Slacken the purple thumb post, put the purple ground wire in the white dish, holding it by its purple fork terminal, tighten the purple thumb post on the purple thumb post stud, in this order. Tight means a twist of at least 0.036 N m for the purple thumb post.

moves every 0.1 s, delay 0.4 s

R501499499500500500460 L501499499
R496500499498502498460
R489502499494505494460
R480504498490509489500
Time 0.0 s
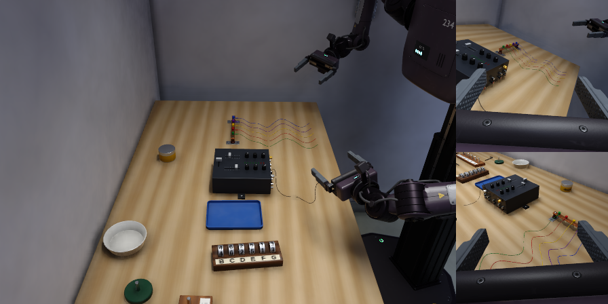C535 R579660607429529436431488571110e639565641 L575668475464507593590478537110e671626398

R472506498487513484500 L501500500
R468507497486516481460
R467508497486517479460
R467508498486518479460
R468508499487518479461
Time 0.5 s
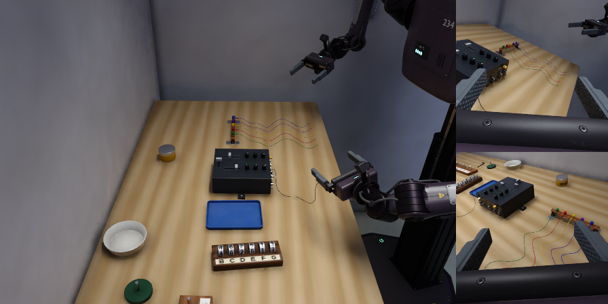C535 R572661606426531440438505578095e639566642 L575668475464507593590478537110e671626398

R469508498488519478500
R470509498489520478500
R471508498490520478500
R472508498490520478500
R473508499491521479500
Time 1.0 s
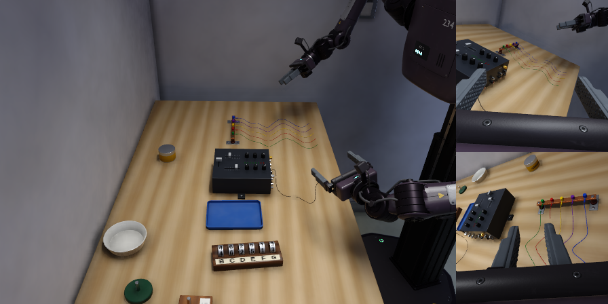C535 R553666605424547454476545586023e639566642 L575668475464507593590478537110e671626398

R474508499492522479500
R475508499493523479500
R476508499493523479500
R477508499494523479500
R478507499495523479500
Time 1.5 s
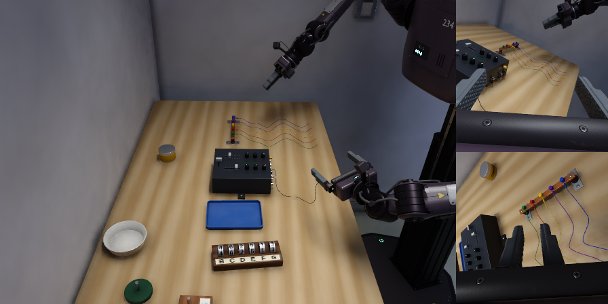C535 R537671605433569471531560574020e636569642 L575668475464507593590478537110e671626398

R479507498497524480500
R479507498498524480500
R480507498498524479500e447528470
R481507498499525479500
R482505498501523481500
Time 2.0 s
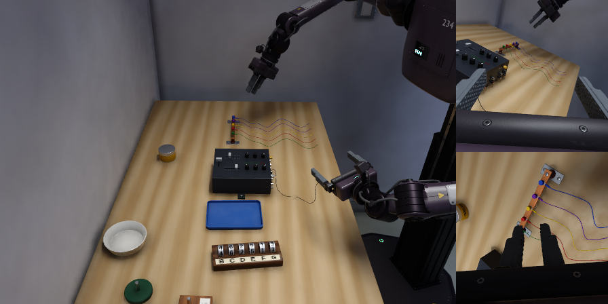C535 R523676604455588486578546542020e621583640 L575668475464507593590478537110e671626398

R486505497501520483500
R489504497502517486500e456500450
R493502498502512490500e465494456
R496498500502507495500e477496469
R500499501501503498500
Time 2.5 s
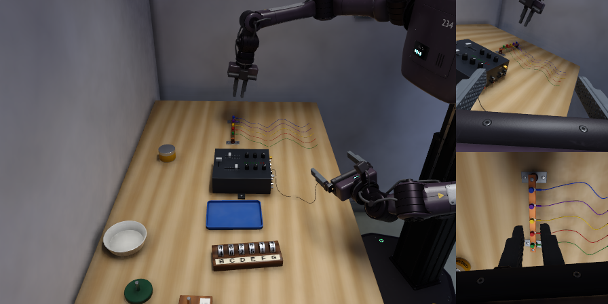C535 R511680603487599497599513500020e593597624 L575668475464507593590477537110e671626398

hold
hold
hold
R502499499
R502500499 L501500499
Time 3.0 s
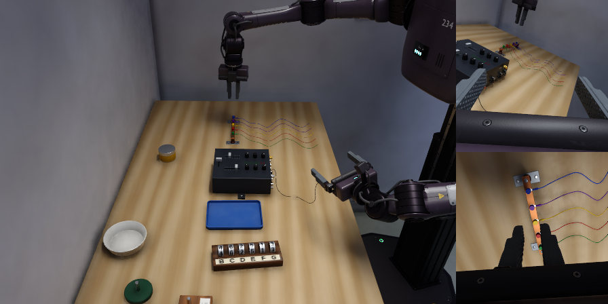C535 R508681603500600500599500484020e579596606 L575668475464507593590478537110e671625398

R502504500e497506495 L502505499e498507501
R502512500e497514495 L502513500e498515501
R502520499e497520495 L501520500e497521501
R502524499e497523495 L500524500e496523501
R502524499e497523495 L501524500e497523501
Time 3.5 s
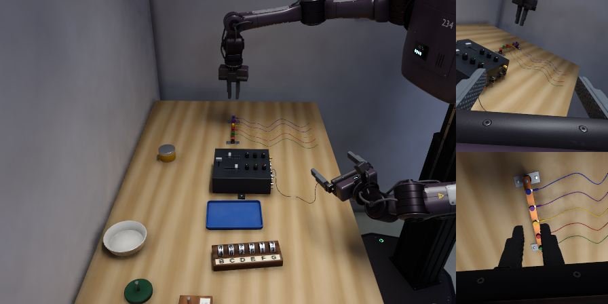C535 R508681603500600500599500484020e579596606 L575668475464507593590478537110e671626398

R502520499e498522496 L502520500e498522501
R502512499e498518497 L502513500e500519500
R502504500e498510497 L502505500e499511499
R502499500
L501499499
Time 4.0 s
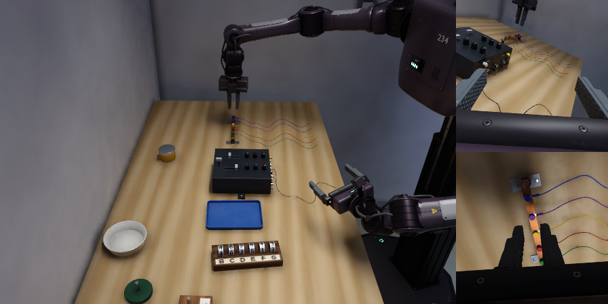C535 R508694603500600500599500484020e579606606 L575680475464507593590478537110e671636399

hold
hold
R502509498
R502517497
R502519497
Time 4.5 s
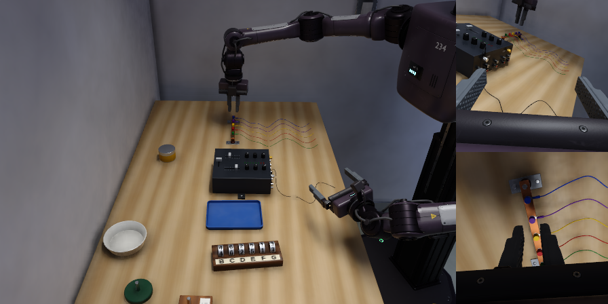C535 R508696603500600500599500484020e579611606 L575683475464507593590478537110e671640398

R501516498
R502514499
R503511500
R502505500
hold
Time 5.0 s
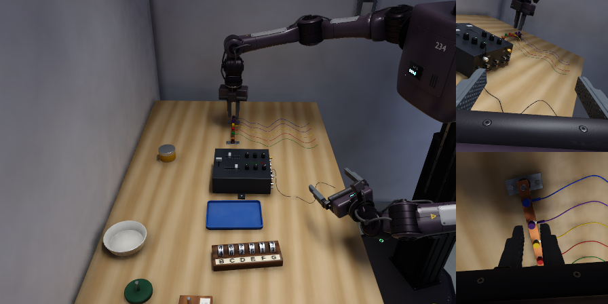C535 R508703602500600500599500484020e579614604 L575683475464507593590478537110e671640398

R502499499
R502499499500500500494
hold
hold
hold
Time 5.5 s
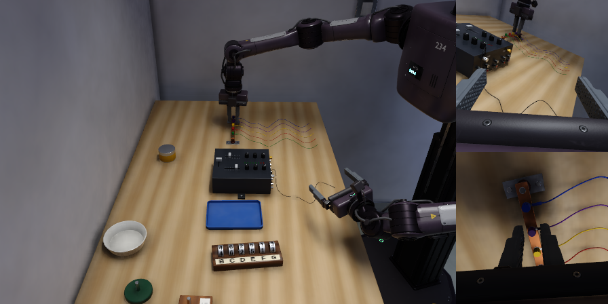C535 R508707602500600500599500484020e578616602 L575683475464507593590478537110e671640398

hold
R503499500500500500495
hold
R502499500500500500497
hold
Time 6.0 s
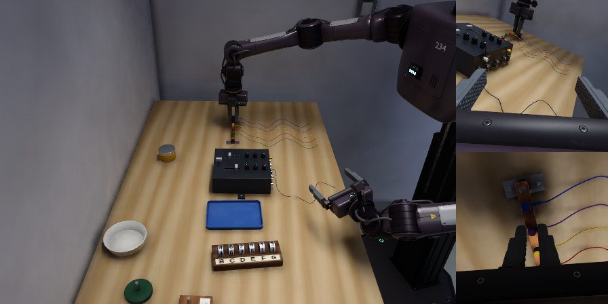C535 R507707602500600500599500484014e578616602 L575683475464507593590478537110e671640398

hold
R502499500500496501500
R502499500500477501500
R502499500500457500500
R502499500501448500500
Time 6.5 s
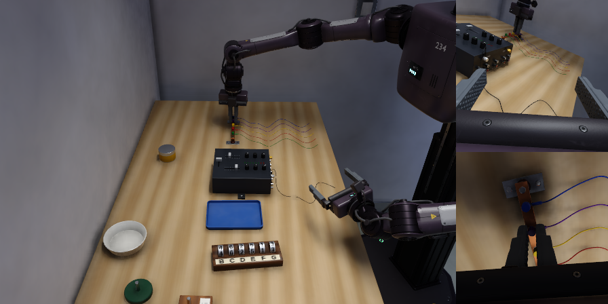C535 R508707602500600500599500484009e578616601 L575683475464507593590478537110e671640398

R502499499501446500500
R502499499500445500500
R502499499500445500500
R502499499500446500500
R502499500500446500500
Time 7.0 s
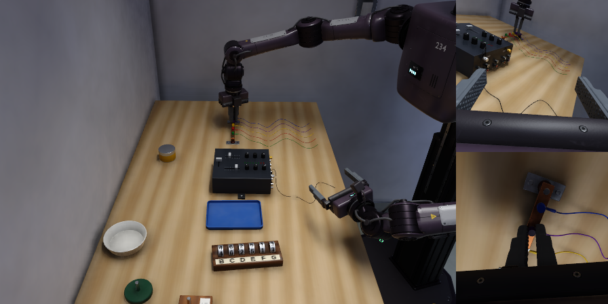C535 R508707602500600500588500547009e578615602 L575683475464507593590478537110e671640398

R502499499500445500500
R502499499500445500500
R502499499500446500500
R502499499500446500500
R502499499500445500500
